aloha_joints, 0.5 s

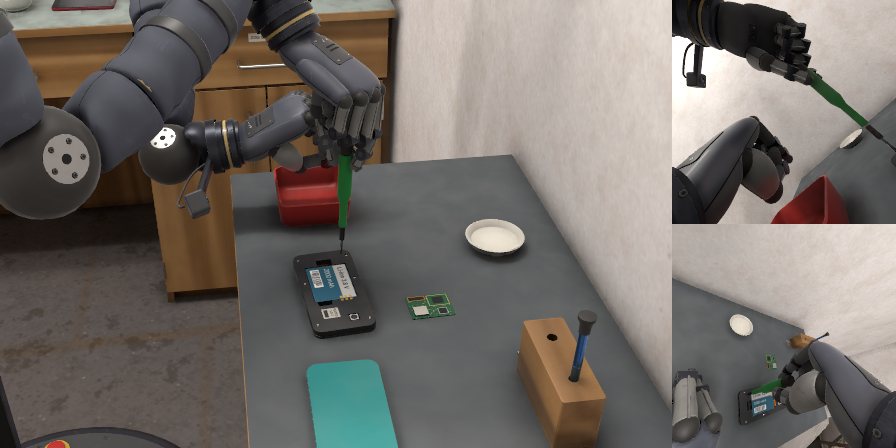R joints 25 7 -57 103 -16 -108 68, 460 -39 1022, -2 -14 -99, 93 -37 3, 3, tips 15 34 124, 16 59 125, 6 45 63, -10 43 56, -22 42 50. L joints 19 18 -87 81 -76 -91 107, 461 76 962, 84 25 -49, -51 3 -86, 0, tips 21 -44 80, 18 -48 125, 6 -43 74, -10 -40 67, -22 -39 60. Torso joints 921. Base. Camera 509 -868 1489, -6 83 -56, 100 7 -1
[0.326, 0.321, -1.515, 1.407, -1.322, -1.587, 1.860, 0.00, 0.021, -0.044, 0.080, 0.018, -0.048, 0.125, 0.006, -0.043, 0.074, -0.010, -0.040, 0.067, -0.022, -0.039, 0.060, 0.432, 0.122, -0.992, 1.801, -0.276, -1.884, 1.188, 0.03, 0.015, 0.034, 0.124, 0.016, 0.059, 0.125, 0.006, 0.045, 0.063, -0.010, 0.043, 0.056, -0.022, 0.042, 0.050, 0.921, 0.000, 0.000, 0.000]

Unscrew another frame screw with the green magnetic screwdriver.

[0.326, 0.322, -1.515, 1.407, -1.322, -1.587, 1.859, 0.00, 0.021, -0.044, 0.080, 0.017, -0.048, 0.124, 0.006, -0.043, 0.075, -0.010, -0.040, 0.067, -0.022, -0.039, 0.060, 0.430, 0.122, -1.006, 1.804, -0.296, -1.884, 1.198, 0.00, 0.017, 0.052, 0.118, 0.019, 0.040, 0.118, 0.006, 0.045, 0.063, -0.011, 0.042, 0.056, -0.022, 0.042, 0.050, 0.921, 0.000, 0.000, 0.000]
